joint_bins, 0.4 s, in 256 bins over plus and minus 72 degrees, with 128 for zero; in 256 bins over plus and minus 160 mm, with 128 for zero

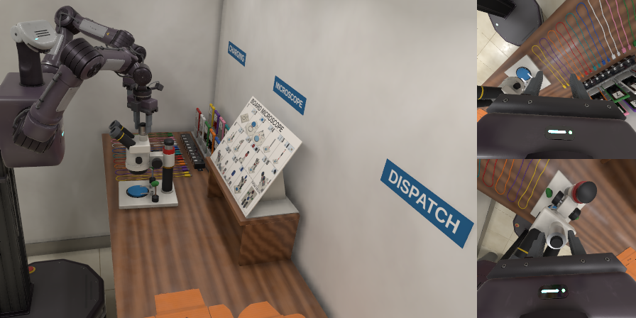R joints 151 14 -121 105 -62 52 -44, 423 -40 309, 3 0 -100, 66 -75 2, 45. L joints 162 33 -137 111 -74 52 109, 418 202 326, -1 0 -100, 67 74 0, 54. Torso joints 654. Base. Camera 256 -1502 942, 33 83 -45, 94 -31 11

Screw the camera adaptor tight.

130 126 126 128 131 130 50 104 128 128 128 128 128 128 128 125 128 128 128 128
